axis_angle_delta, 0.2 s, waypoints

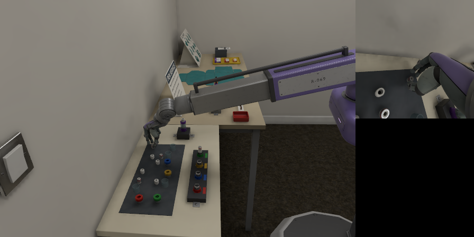R 863 94 30, 0 0 -100, 85 -52 0, 20, tips 15 31 122, 24 68 123, 6 64 123, -8 31 78, -18 32 71. Base. Camera 423 1030 671, 28 -84 -46, -96 -29 -6

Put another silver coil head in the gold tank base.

position: 0.0 0.0 -0.6; gripper: 1.4; thumb: -0.1 0.3 0.0; index: 0.0 -0.2 0.0; middle: 0.0 -0.5 0.0; ring: 0.0 -0.1 -0.1; little: 0.0 0.0 0.1
base: 0.0 0.0 0.0
